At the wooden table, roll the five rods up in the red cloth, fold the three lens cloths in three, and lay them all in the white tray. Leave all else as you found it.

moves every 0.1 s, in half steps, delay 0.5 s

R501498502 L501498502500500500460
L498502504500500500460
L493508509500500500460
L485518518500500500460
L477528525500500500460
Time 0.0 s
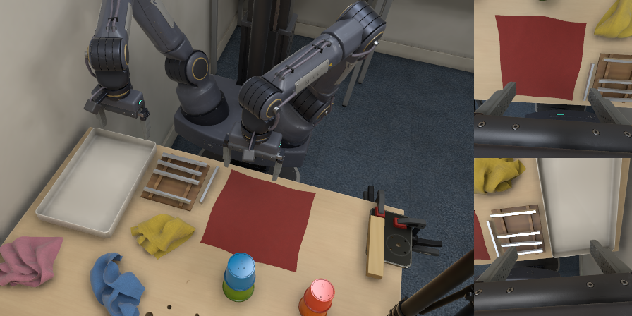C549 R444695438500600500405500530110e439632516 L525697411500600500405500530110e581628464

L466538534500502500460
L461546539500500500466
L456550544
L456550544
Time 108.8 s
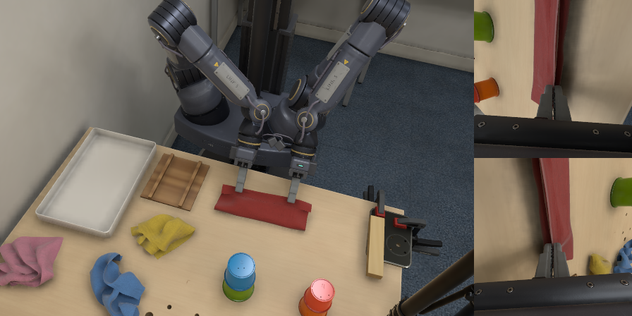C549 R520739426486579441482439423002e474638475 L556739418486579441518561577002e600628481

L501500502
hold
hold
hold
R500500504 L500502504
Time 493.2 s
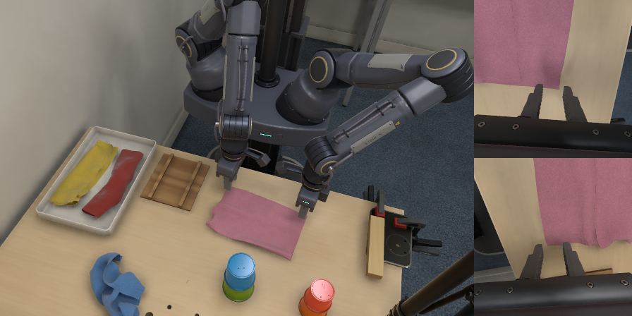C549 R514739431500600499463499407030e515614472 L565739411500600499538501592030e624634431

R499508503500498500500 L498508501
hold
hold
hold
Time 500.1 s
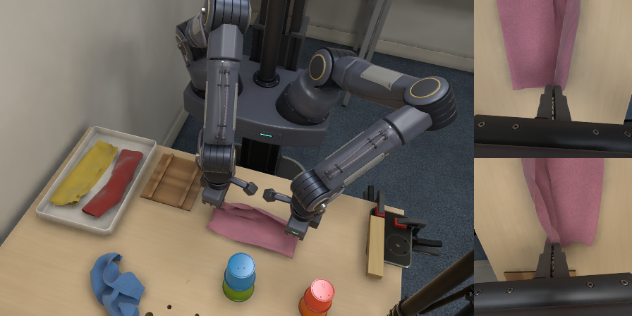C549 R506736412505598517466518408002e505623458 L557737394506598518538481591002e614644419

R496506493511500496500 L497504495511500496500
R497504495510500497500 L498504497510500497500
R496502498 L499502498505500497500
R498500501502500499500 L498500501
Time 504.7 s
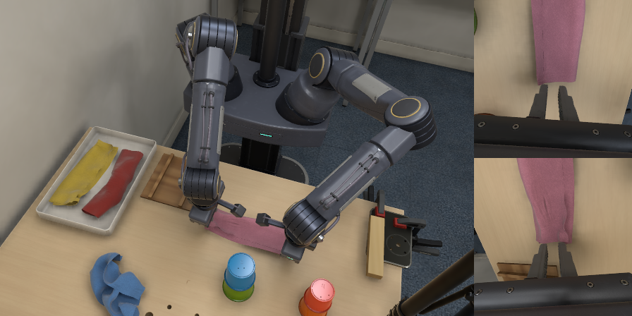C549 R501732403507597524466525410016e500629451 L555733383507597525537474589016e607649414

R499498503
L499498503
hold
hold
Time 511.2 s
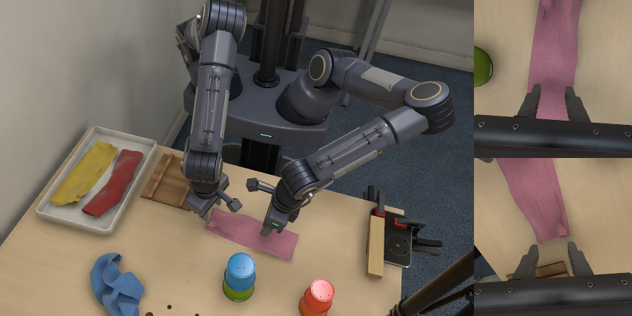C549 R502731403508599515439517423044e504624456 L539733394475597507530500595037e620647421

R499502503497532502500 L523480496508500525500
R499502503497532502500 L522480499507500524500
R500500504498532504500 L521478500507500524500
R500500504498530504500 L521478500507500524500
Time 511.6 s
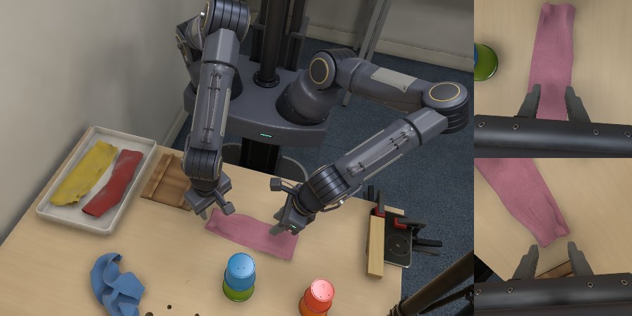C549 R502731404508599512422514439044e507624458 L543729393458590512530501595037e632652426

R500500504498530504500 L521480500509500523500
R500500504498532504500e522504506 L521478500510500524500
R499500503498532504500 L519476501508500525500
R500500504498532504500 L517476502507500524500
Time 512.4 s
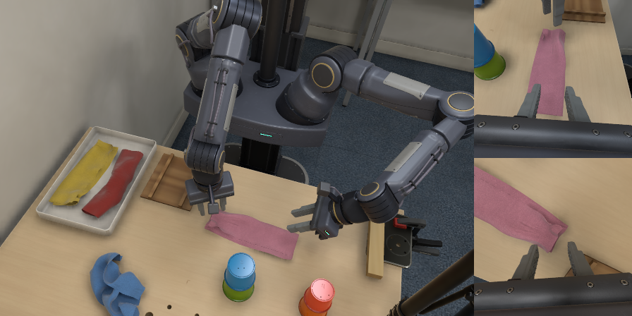C549 R502732404507600505402508480044e513623461 L553721392430568522530500595037e647667436

R500500504497530502500 L508486502508500525500
R499498503499526503500 L505488501506500522500
R499500503499524503500 L504492502506500518500
R501498502498516501500 L504492502504500511500
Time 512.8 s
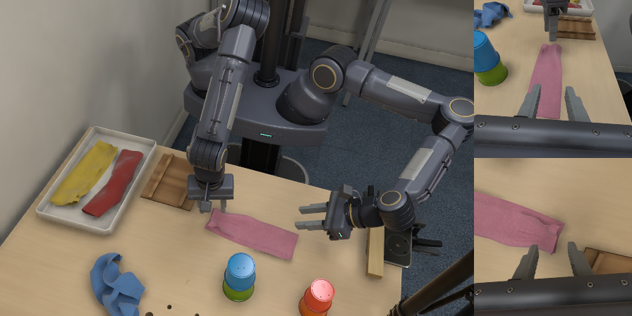C549 R502732405505600501400505505044e517624462 L557716392419553525530500595037e650675440

R499500503498510501500 L502494503502500508500
hold
hold
R498498501500500500500
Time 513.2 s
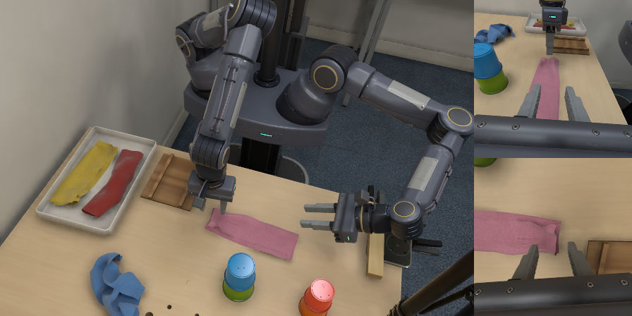C549 R503732405503600500403503523044e520624463 L558714392412539528530500595037e651684442

hold
hold
R499502503e509508499
R502506503e508508498
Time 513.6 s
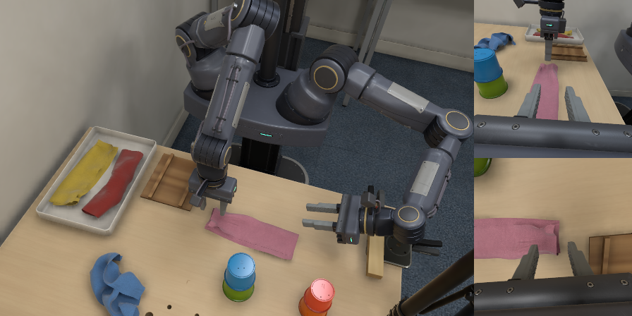C549 R503733405502600499404503529044e521624463 L559714392410534528530500595037e652685442

R503510505e504508495
R503514505
R503520505
R504522502
R502522503500502500500
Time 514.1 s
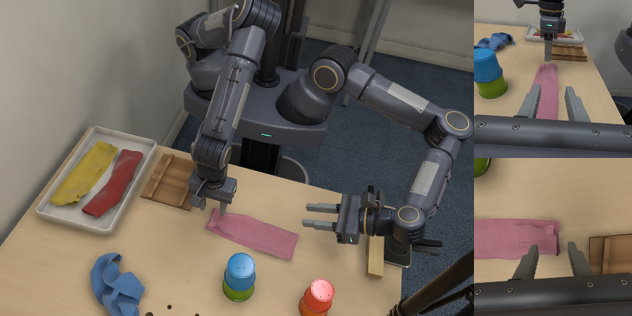C549 R503733405502600499404503529044e522625463 L559714392410534528530500595037e652685442

R501522502
R499522503
R499522503
R499520503
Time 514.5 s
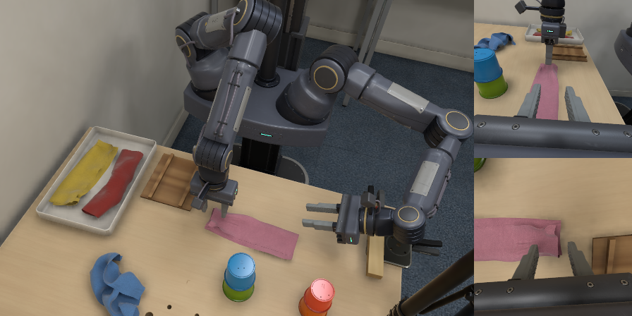C549 R504737406502600499404503529044e522627462 L559714392410534528530500595037e651685442

R499516503
R498510501
R498508501
hold
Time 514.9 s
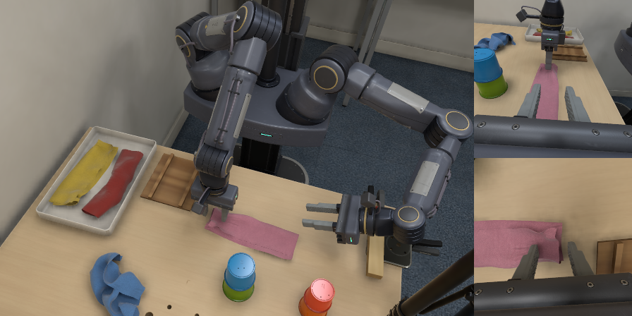C549 R504743406502600499405503530044e522630460 L559714392410534528530500595037e652685442

hold
hold
hold
hold
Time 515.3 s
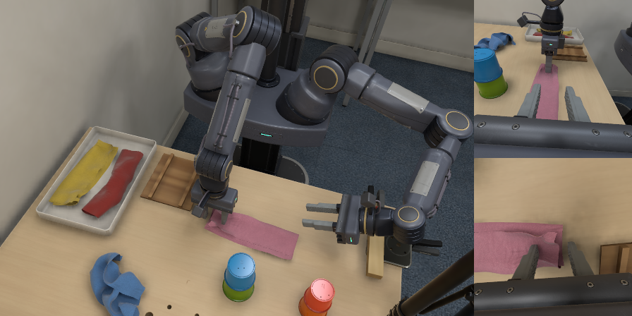C549 R504745406502600499405503530044e522631459 L559714392410534528530500595037e652685442

R499502503
R499504503
R499506503
hold
R499504503
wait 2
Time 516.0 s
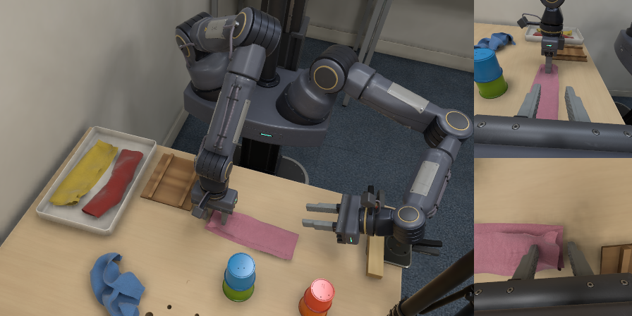C549 R504746406502600499405503530044e522632458 L559714392410534528530500595037e652685442

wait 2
R501504502500500500494
R503504501
R504504500
R507504500502500499494
R505504501502500499494
R505504501500500500494
R505504501500500500494
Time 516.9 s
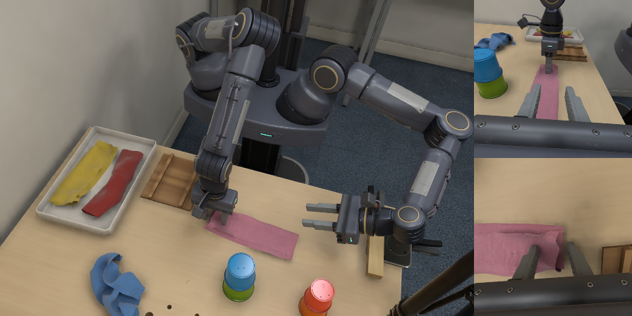C549 R504746405503600499405503530041e522632458 L559714392410534528530500595037e651685442

R505504501
R504504502500500500494
hold
R499504503
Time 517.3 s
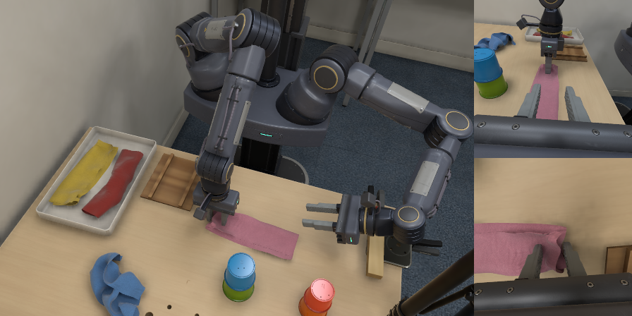C549 R506746405504600499405504530029e522632458 L559714392410534528530500595037e651685442

hold
hold
R499504503500500500494
R501504502
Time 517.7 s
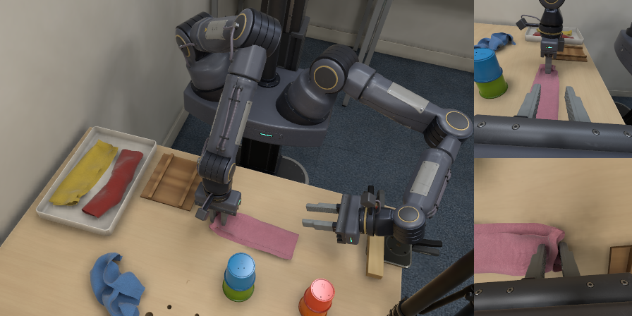C549 R507746405504600499405504530020e522632458 L559714392410534528530500595037e651685442

R501504502502500499495
R503502501501500497500
R504502502499500498497
R504504502499500498500
R504504502499500498497
R503502501
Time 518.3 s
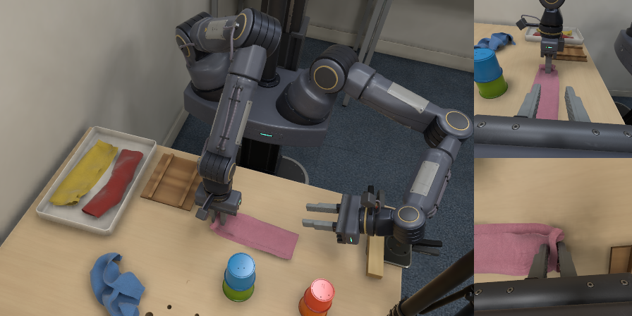C549 R507746404504600499405505530011e522632458 L559714392410534528530500595037e651685442

R505502501501500497500
R505504501
R503504501499500498500
R501504502
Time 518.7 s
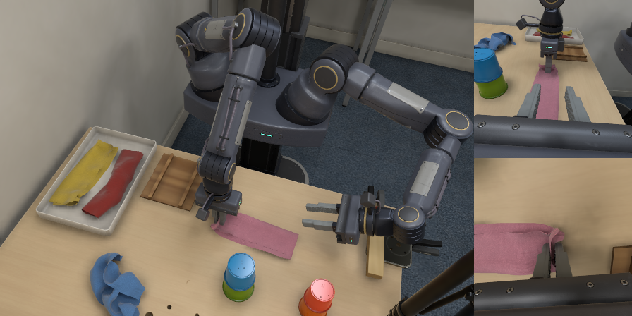C549 R508746404506600498405506530004e522632458 L559714392410534528530500595037e651685442

hold
hold
R499498503
R501496502
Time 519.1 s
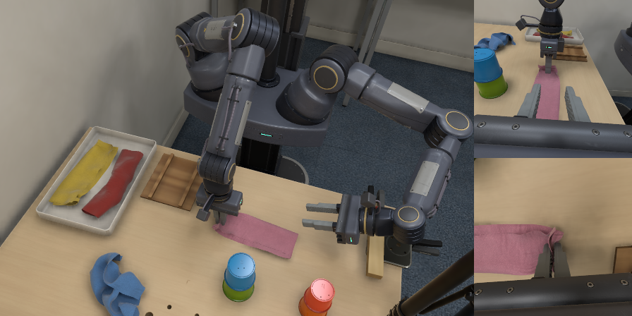C549 R508746404507600499405507530003e521631458 L559714392410534528530500595037e651685442

R501492502
R501486502
R503478501
R504474500
R506470499
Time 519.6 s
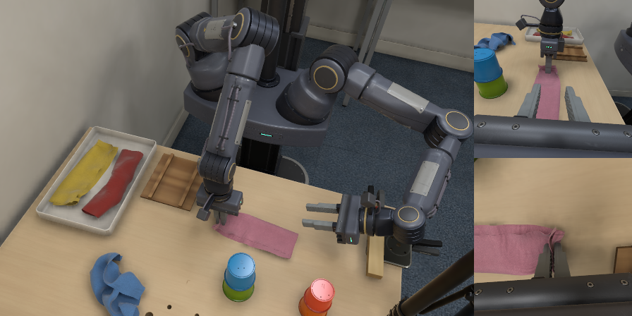C549 R509745404507600498405507530003e521631458 L559714392410534528530500595037e651685442

R506466499
R508460498
R511458498
R512456497
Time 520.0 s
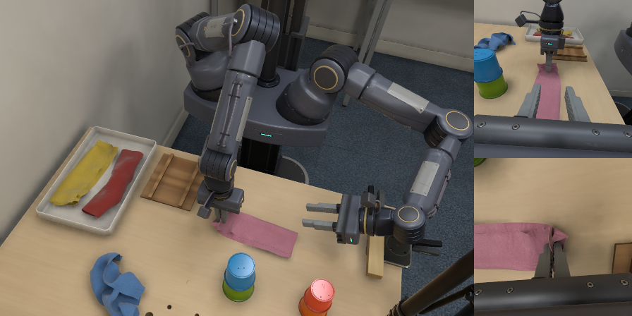C549 R509742404507600498405507530003e521629460 L559714392410534528530500595037e652685442

R512456497
R512456497
R512456497e509490516
R512456497e509492516
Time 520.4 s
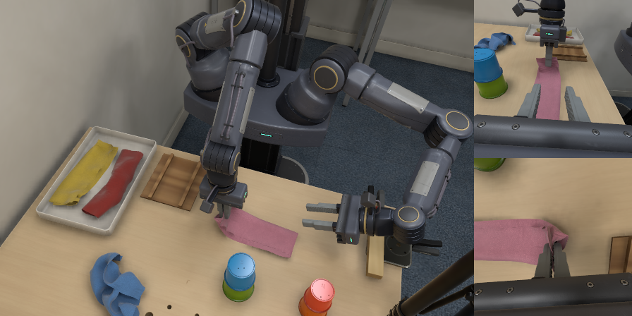C549 R512733403507600498405507530003e522625463 L559714392410534528530500595037e651685442

R512456497e505490513
R510456497e501488513
R510456497e500490512
R508454498e498490513
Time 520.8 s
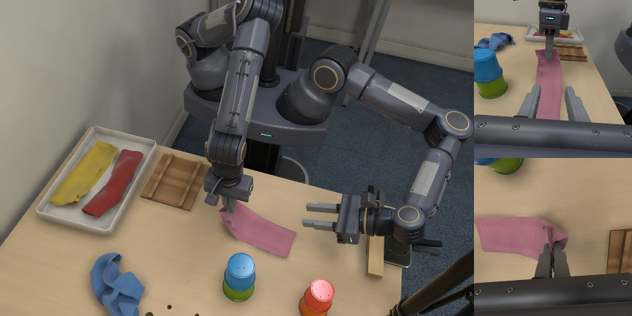C549 R514725402507600498405507530003e523622467 L559714392410534528530500595037e651685442

R506452499e498488513
R506454499e497488511
R506454499e497490511
R503454501e496490509
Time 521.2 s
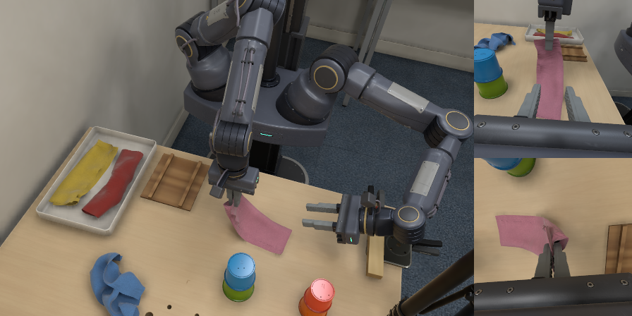C549 R517716401507600498405507530003e524620470 L559714392410534528530500595037e651685442

R500454500e496490509
R497452499
R496454500
R492454502
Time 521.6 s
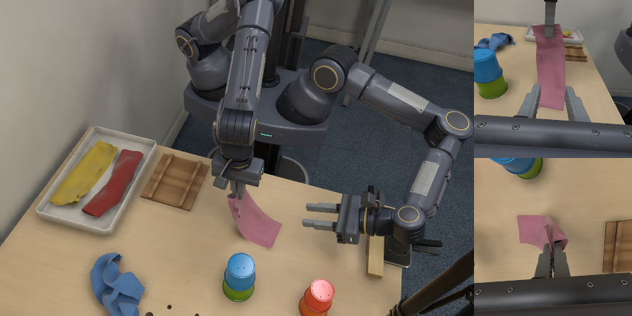C549 R518705400507600498405507530003e523617473 L559714392410534528530500595037e651685442

R488456503
R484456500
R480460502
R476458503500504500500
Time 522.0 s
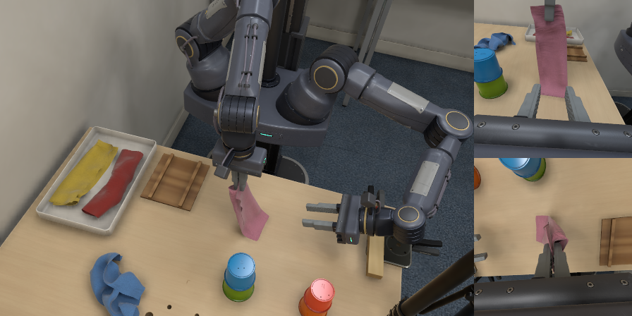C549 R518696400507600498405507530003e522614476 L559714392410534528530500595037e651685442

R472462503500508500500
R466466501499516498500
R463470501499524498500e494496501
R461476500497528499500
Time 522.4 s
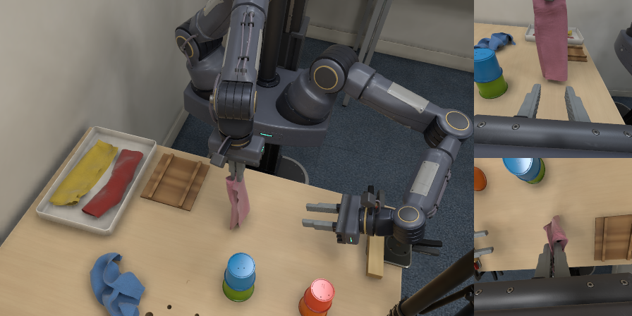C549 R515688400507600498405507530003e518611477 L559714392410534528530500595037e651685442

R461480500497530499500
R455484499497532499500
R453488500497532499500
R453492500497532499500
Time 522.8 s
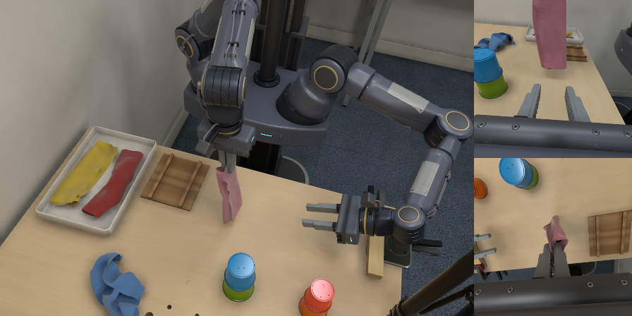C549 R508680400508600497410508543003e516609478 L559714392410534528530500595037e651685442

R453494500497532499500
R455496499497532499500
R454498497497532499500
R452498498497532499500
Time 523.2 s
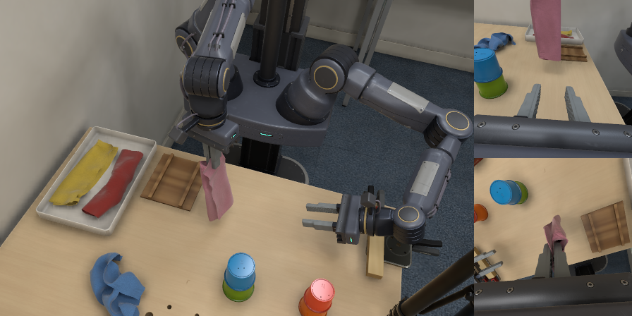C549 R499678399507600493422510562003e514608479 L559714392410534528530500595037e651685442

R452496498497532499500e497508488
R455496499497532499500
R455496499497532499500
R452496498497532499500
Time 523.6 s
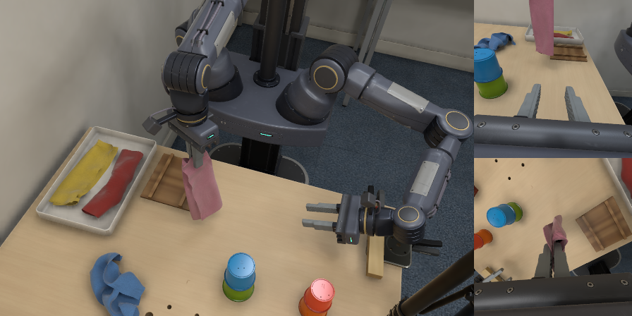C549 R491677398506599490436511576003e512608478 L559714392410534528530500595037e651685442

R455496499499530498500
R472498500500518500500
hold
hold
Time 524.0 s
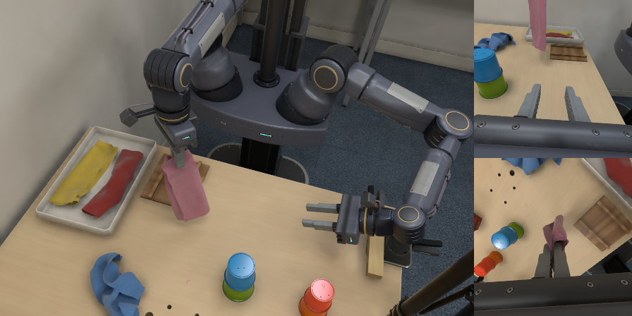C549 R481677397504599487455513589003e511609476 L559714392410534528530500595037e652685442

hold
R480498502497514499500
R465498500497526499500
R458496499497532499500
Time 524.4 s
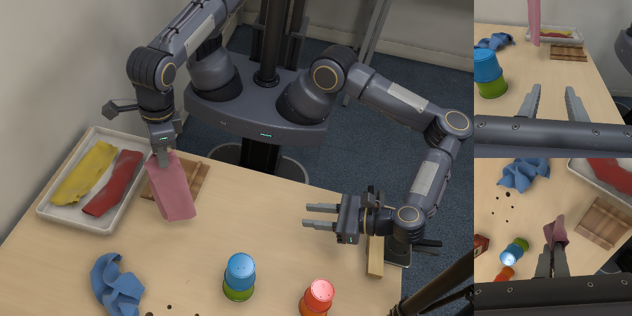C549 R475676397502599487468513594003e509610474 L559714392410534528530500595037e652685442

R462496499499532498500
R468498500497532499500
R469498499497532499500e504512486
R475498501497532499500e505512485
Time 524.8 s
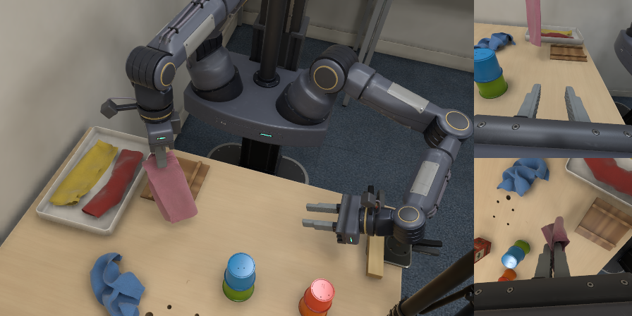C549 R472676396501599485477514596003e509610473 L559714392410534528530500595037e652685442

R478498501497532499500e504510486
R480498502497528499500e503508489
R484498500497522499500
R489498502499516498500
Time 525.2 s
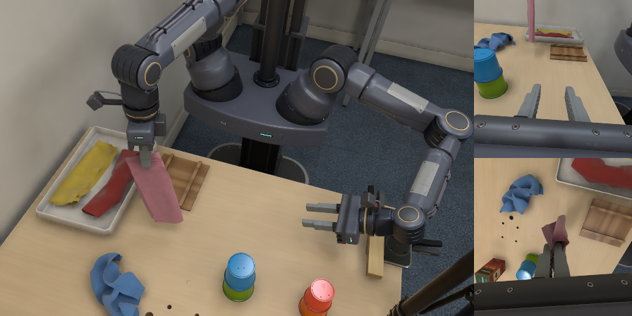C549 R465676396498599484500516599003e508612471 L559714392410534528530500595037e652685442

R492498502500510500500
R495498503500506500500
hold
hold
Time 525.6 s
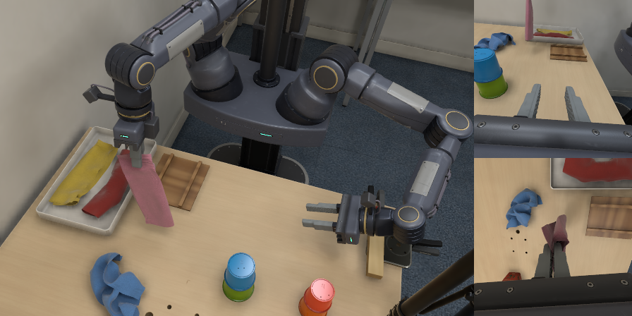C549 R461676395496599483519517597003e509613469 L559714392410534528530500595037e652685442

hold
hold
hold
hold
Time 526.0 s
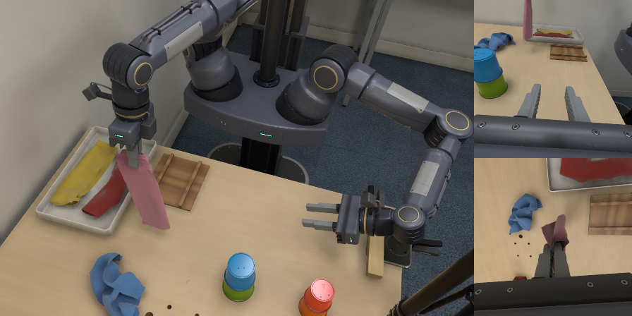C549 R460676395495599484524517595003e509614468 L559714392410534528530500595037e652685442

hold
hold
hold
hold
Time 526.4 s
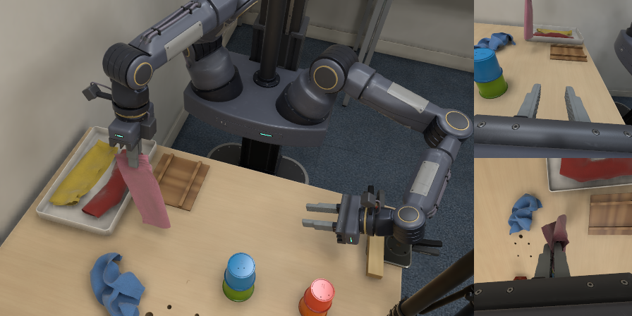C549 R460676395495599484524517595003e509614468 L559714392410534528530500595037e652685442

hold
R495498503
R489500504
R481500507499500503500
R476500510
R468500512499500503500
R459500513499502503500
R451500515498502504500
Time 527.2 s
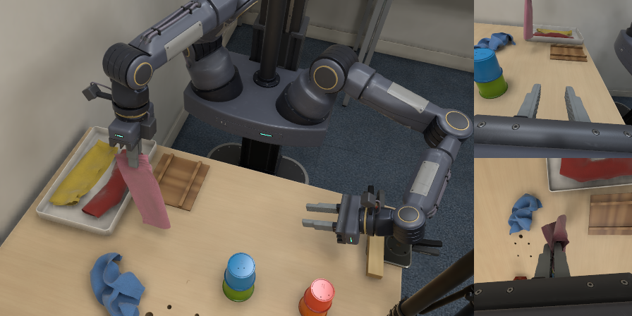C549 R460676395495599484524517595003e509614468 L559714392410534528530500595037e652685442

R446500515498500504500
R443502517499500503500
R443502517500500504500e477504488
R443500517e478504490
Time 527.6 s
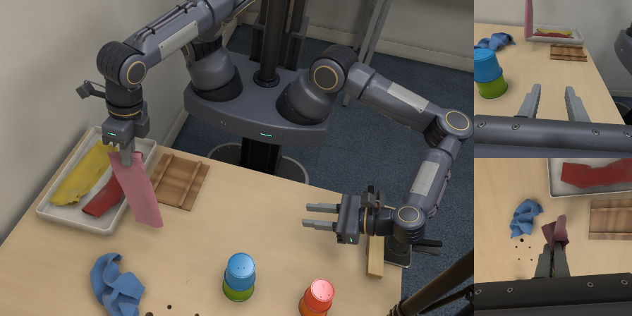C549 R454676397493598483524518595003e506613468 L559714392410534528530500595037e652685442

R443500517499500505500e473502490
R440500517e472502491
R441502518499500503500
R441504518499502503500
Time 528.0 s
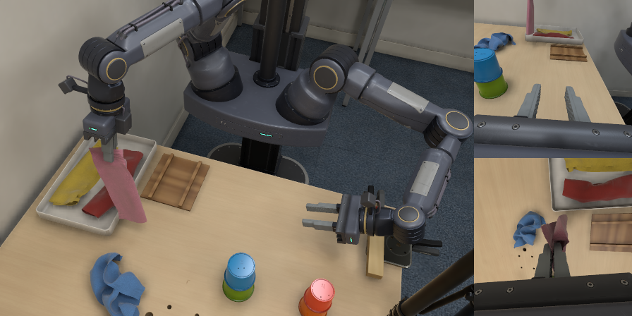C549 R443676400491598483524519595003e501612467 L559714392410534528530500595037e652685442

R444504519499502505500
R444504519
R444506519499500503500
R443508517499500503500
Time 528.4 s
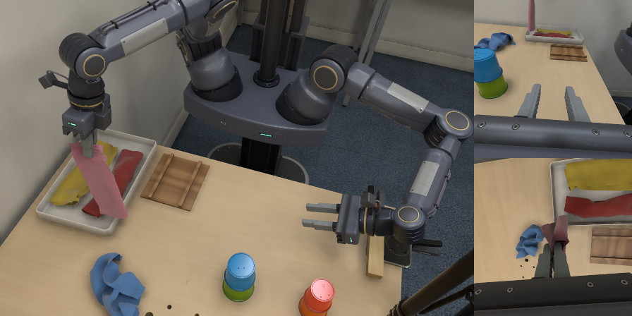C549 R430677403488598482523520595003e495613465 L559714392410534528530500595037e652685442

R443506517498500504500
R446504518498500504500
R452504517499500503500
R460506514500500504500e480510489
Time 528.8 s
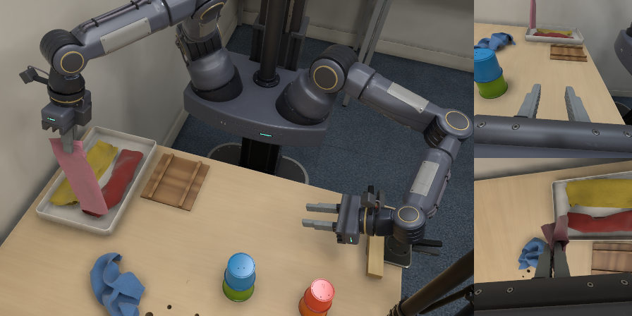C549 R420678406485597482523521595003e489613465 L559714392410534528530500595037e652685442

R463506512499500505500e485510490
R469504511
R476502510499502503500
R483500507
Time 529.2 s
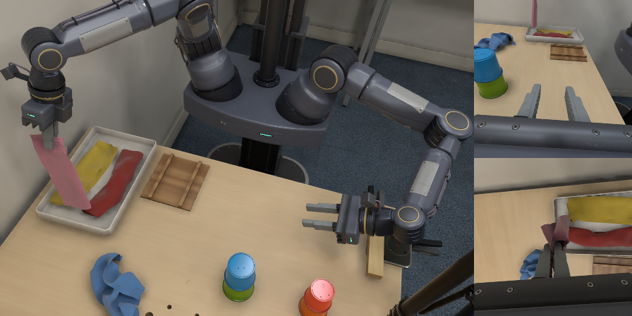C549 R408679409483597481523523595003e482614464 L559714392410534528530500595037e652685442

R490500506
hold
R498500504
hold
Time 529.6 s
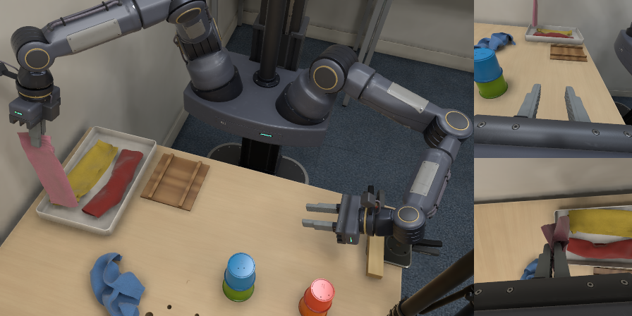C549 R401680411481596481522523595003e479615463 L559714392410534528530500595037e652685442

hold
hold
R499502503
R499506503
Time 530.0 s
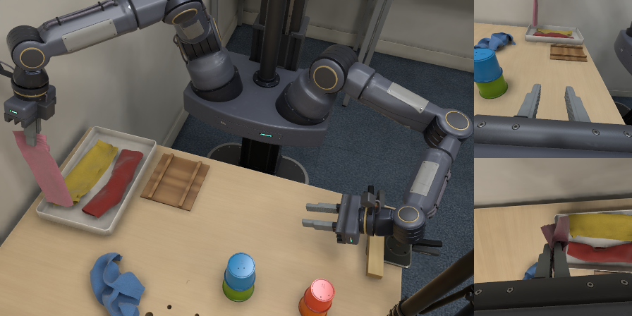C549 R400681412480596481523523595003e478615463 L559714392410534528530500595037e652685442

R499512503
R498516504
R499524505
R500530507
R501534509
R501534513
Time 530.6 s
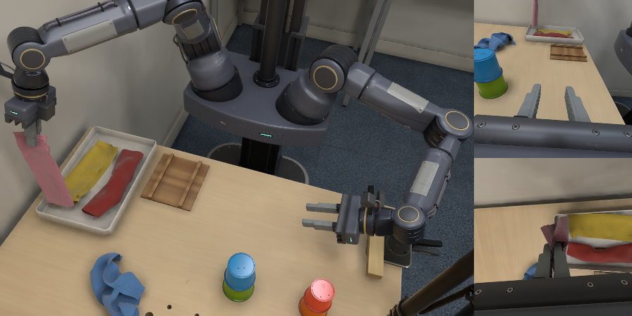C549 R400682412480596481523523595003e478615462 L559714392410534528530500595037e652685442

R504536519
R506534522
R508532525
R507528528e508498502
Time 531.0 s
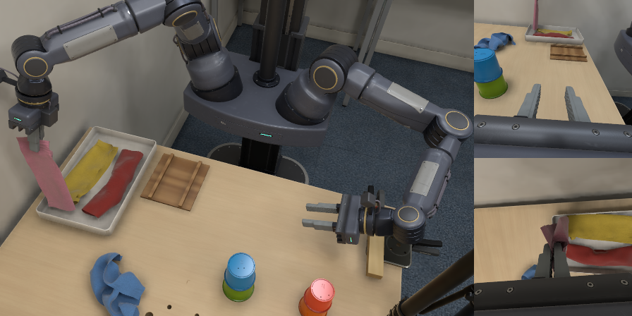C549 R400689413480596481523523595003e478616462 L559714392410534528530500595037e652685442

R509528532e508496502
R509528532e506496503
R509528532
R509530532499502498500
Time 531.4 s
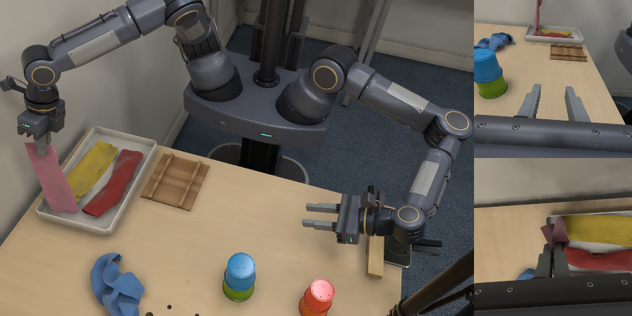C549 R401696417480596481523524595003e479616462 L559714392410534528530500595037e652685442

R511526531496502498500
R511526531496502498500
R511528531497504499500
R509530532497504499500
